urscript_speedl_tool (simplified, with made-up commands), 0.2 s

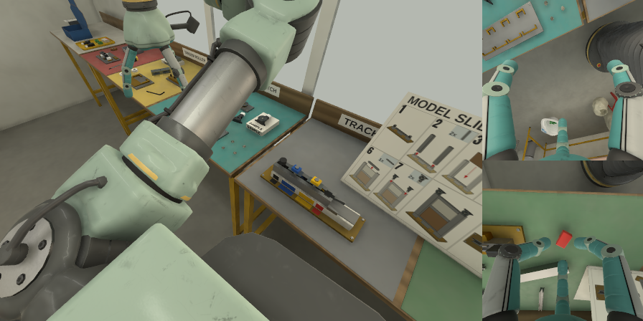R 573 449 -56, 0 100 0, -30 0 95, 43, tips 0 -30 146, 26 15 146, -26 15 147. L -184 224 455, 0 100 0, 80 0 -61, 142, tips 0 82 147, 71 -41 147, -71 -41 147. Base. Camera 1326, 0 73 68, 100 0 0

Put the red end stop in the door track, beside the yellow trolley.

right: speedl(in_tool([0.004, 0.002, 0.074, 0.00, 0.00, 0.00]), a=5)
right: rq_move(177)
right: set_thumb([0.000, 0.000, 0.000])
right: set_index([0.000, 0.000, 0.000])
right: set_middle([0.000, 0.000, 0.000])
left: speedl(in_tool([0.000, 0.000, 0.000, 0.00, 0.00, 0.00]), a=5)
left: rq_move(0)
left: set_thumb([0.000, 0.000, 0.000])
left: set_index([0.000, 0.000, 0.000])
left: set_middle([0.000, 0.000, 0.000])
set_base([0.000, 0.000, 0.00])
